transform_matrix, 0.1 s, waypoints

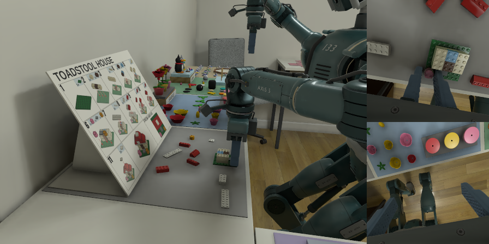R 329 -208 258, 0 0 -100, 0 -100 0, 110. L 360 277 22, 1 0 -100, -2 -100 0, 21. Base. Camera 367 942 363, 18 -92 -35, -98 -20 1
right matrix: 1.000 0.000 0.000 0.329 0.000 -1.000 0.000 -0.208 0.000 0.000 -1.000 0.258; gripper: 0.110
left matrix: 1.000 -0.015 0.008 0.360 -0.015 -1.000 -0.001 0.277 0.008 0.001 -1.000 0.022; gripper: 0.021
base: 0.000 0.000 0.000

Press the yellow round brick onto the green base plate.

right matrix: 1.000 0.000 -0.001 0.329 0.000 -1.000 0.000 -0.208 -0.001 0.000 -1.000 0.258
left matrix: 1.000 -0.020 0.014 0.361 -0.020 -1.000 -0.004 0.276 0.014 0.003 -1.000 0.035
base: -0.001 0.000 0.000
